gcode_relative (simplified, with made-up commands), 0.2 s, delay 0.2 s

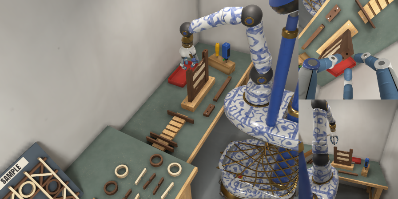R 459 59 344, 8 -6 -100, 94 32 5, 29, tips 0 -23 146, 19 11 147, -20 11 146. Base. Camera -239 1207 1395, 49 -53 -69, -82 -55 -15

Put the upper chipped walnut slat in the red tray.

G91 G1 X-1.0 Y-22.5 Z0.1 A0.1 B0.3 C8.2 S28.8
